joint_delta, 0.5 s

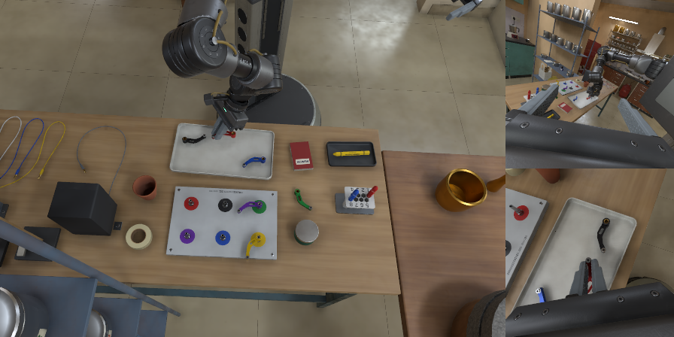R joints 87 51 -138 125 -79 -35 85, 298 -498 49, -4 -49 -87, -100 9 0, 8. L joints 53 43 -43 115 -41 27 -102, 465 67 392, -9 -99 -7, -99 8 13, 110. Torso joints 799. Camera 802 -781 987, -33 29 -90, 59 81 4

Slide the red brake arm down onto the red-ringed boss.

R594642508400561498137492 L499500500499500501498500 T501
